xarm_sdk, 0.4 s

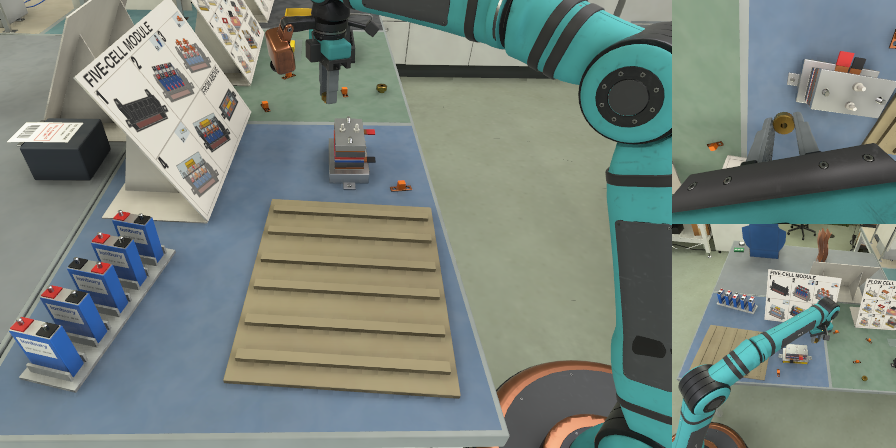R 532 -643 116, 1 0 -100, -27 96 0, 27. Base. Camera 645 271 541, -11 -75 -65, -99 13 2
arm.set_servo_cartesian([532.4, -642.9, 115.7, -180.0, 0.5, -164.5])
arm.set_gripper_position(209)
base.move(0.0, 0.0, 0.0)

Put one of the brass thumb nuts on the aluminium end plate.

arm.set_servo_cartesian([520.6, -590.0, 150.1, -180.3, 1.5, -144.5])
arm.set_gripper_position(121)
